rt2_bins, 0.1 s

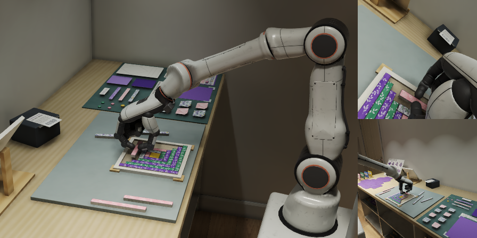R 609 1 35, 0 -1 -100, 99 11 0, 1, tips 24 49 155, 26 79 157, 10 64 89, -15 61 79, -31 60 72. Base. Camera 101 1226 782, 26 -86 -43, -95 -32 6

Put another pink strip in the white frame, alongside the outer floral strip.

0 128 128 128 128 128 128 255 128 128 128 128 128 128 128 128 128 128 128 128 128 128 128 128 128 128
